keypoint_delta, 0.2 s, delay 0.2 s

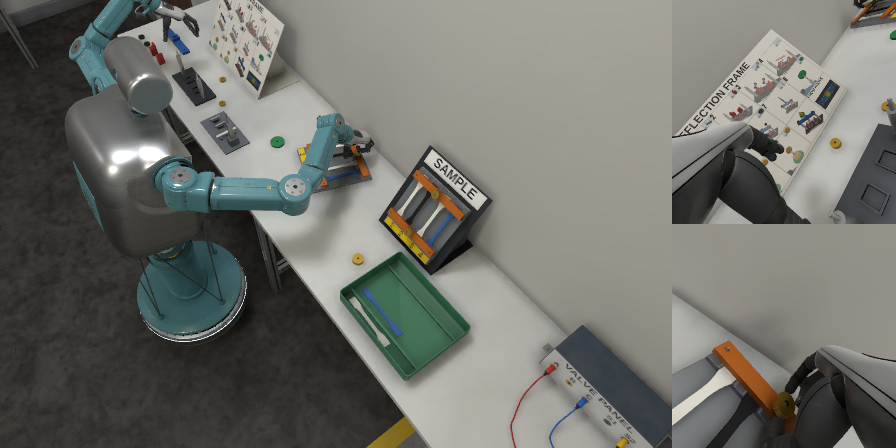R 72 1252 1124, 0 100 -1, 92 0 39, 20, tips 17 22 106, 17 70 107, 7 44 71. L -588 1109 1596, 0 100 0, -96 0 -28, 96, tips 15 12 123, 21 -106 124, 4 -106 125. Base. Camera 1281, 0 83 56, 100 0 0

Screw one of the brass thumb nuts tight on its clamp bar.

R501499501524501487475501514t501506500i501495500m500500503 L500500500500500500500500500 B500500500
